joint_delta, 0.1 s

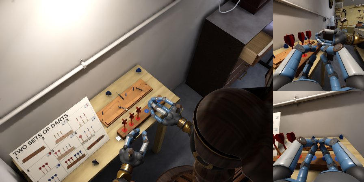R joints -48 -19 4 72 49 51 105, 514 -64 107, 99 15 5, 13 -61 -78, 12, tips 0 -15 178, 14 0 178, 2 16 178, -14 0 178. L joints 4 -13 15 68 97 -87 9, 428 110 92, 43 -90 0, -64 -30 71, 28, tips 0 24 178, 24 0 179, 0 -24 179, -24 0 179. Torso joints 712. Base. Camera 46 575 1431, 37 -40 -84, -70 -71 3

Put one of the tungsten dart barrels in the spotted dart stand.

R467436583619517311469514t500492501i508500500m500506501r492500501 L500500500501500501501501t500500500i500500500 B500500500
